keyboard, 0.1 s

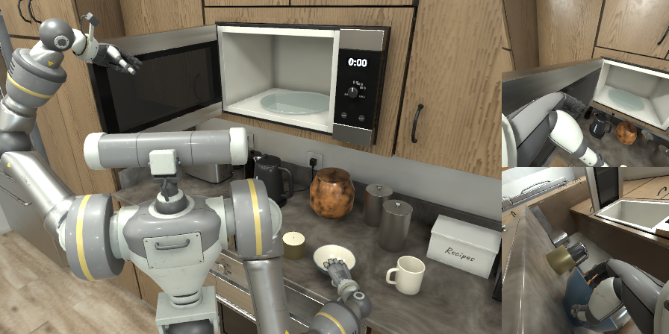R 242 884 931, 2 69 72, -31 -68 66, 36, tips 13 17 104, 17 70 105, 2 61 105, -11 60 102, -24 62 92. L -321 184 995, 77 63 10, 13 1 -99, 81, tips 13 10 103, 18 -89 104, 3 -89 105, -11 -90 102, -24 -88 86. Camera 930, -2 45 89, 100 4 0

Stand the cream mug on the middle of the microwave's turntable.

R> r10 s7 little 0 1 0
